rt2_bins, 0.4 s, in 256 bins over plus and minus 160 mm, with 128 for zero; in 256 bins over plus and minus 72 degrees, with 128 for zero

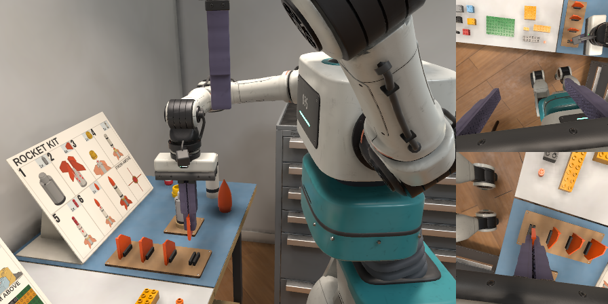R 388 -68 113, 0 0 -100, 100 -10 0, 2. L 301 169 472, 0 0 -100, 0 -100 0, 128. Base. Camera 292 736 590, 0 -93 -35, -100 1 -3

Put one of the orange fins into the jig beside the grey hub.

0 141 82 156 128 128 152 255 128 128 128 128 128 128 0 128 128 128
